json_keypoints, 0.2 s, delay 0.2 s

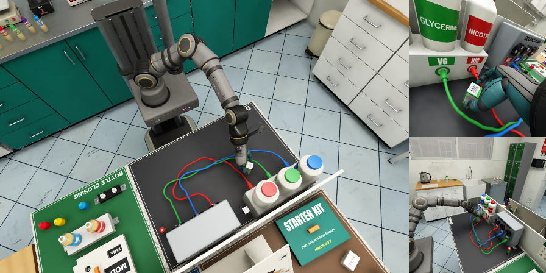R 609 209 67, 29 30 -91, 71 -71 0, 29, tips 13 11 104, 13 68 105, 6 37 62. Base. Camera 814 -18 899, -43 14 -89, 43 90 -6
{"arm": {"points": [574.2, 173.8, 175.9, 591.9, 226.6, 66.9, 626.5, 192.1, 66.7], "thumb": [12.7, 10.9, 104.3], "index": [12.8, 68.0, 105.0], "middle": [5.6, 36.7, 62.1]}, "base": [0.0, 0.0, 0.000]}

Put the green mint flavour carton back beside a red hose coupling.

{"arm": {"points": [545.7, 165.8, 244.6, 563.3, 218.8, 135.6, 598.1, 184.1, 135.4], "thumb": [12.5, 10.8, 104.2], "index": [12.8, 68.3, 105.0], "middle": [5.6, 36.9, 61.7]}, "base": [0.2, 0.1, 0.000]}
